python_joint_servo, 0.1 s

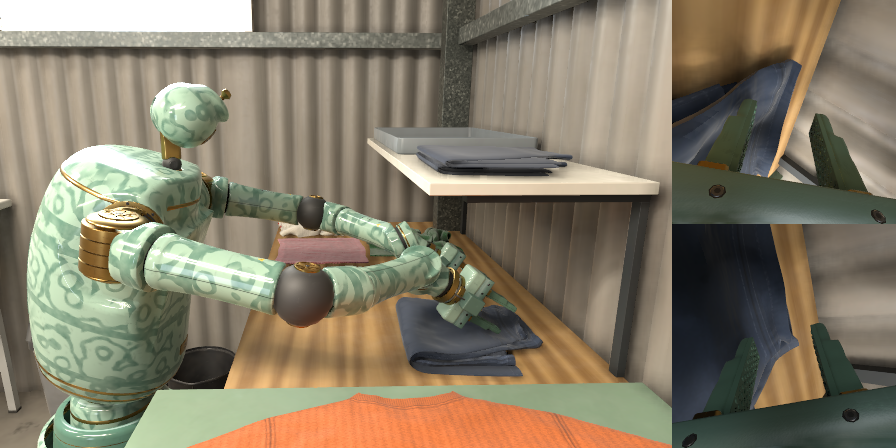R joints 100 20 -88 69 -162 53 -37, 826 -97 816, 84 13 -52, 53 0 85, 44. L joints 98 14 -86 64 46 -51 -11, 822 42 814, 82 -21 -53, 54 1 84, 44. Torso joints 134. Base. Camera 469 -1023 1229, 3 97 -23, 100 -3 0
right.servo_j([1.737, 0.350, -1.537, 1.196, -2.828, 0.929, -0.642])
right.gripper.move(0.044)
left.servo_j([1.711, 0.242, -1.494, 1.122, 0.812, -0.896, -0.186])
left.gripper.move(0.044)
torso.move(0.134)
base.move(0.000, 0.000, 0.000)

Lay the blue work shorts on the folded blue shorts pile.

right.servo_j([1.726, 0.331, -1.522, 1.135, -2.804, 0.861, -0.660])
left.servo_j([1.715, 0.219, -1.495, 1.056, 0.810, -0.841, -0.231])
